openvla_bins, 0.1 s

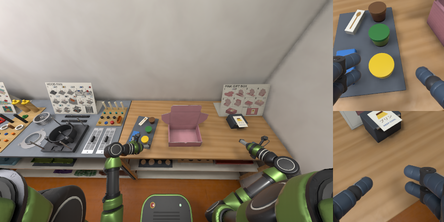R 507 198 690, 32 -5 95, 88 38 -28, 40, tips 0 -29 145, 12 28 147, -12 28 146. L -161 199 766, 17 -10 98, 93 35 -13, 70, tips 0 44 146, 12 -43 147, -12 -43 147. Base. Head 0 48. Camera 838, 0 -67 -74

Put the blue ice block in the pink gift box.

128 128 128 128 128 128 80 128 128 128 128 128 128 128 128 128 127 127 130 132 123 142 143 128 128 128 128 128 128 128 128 128 128 128 128 128 128
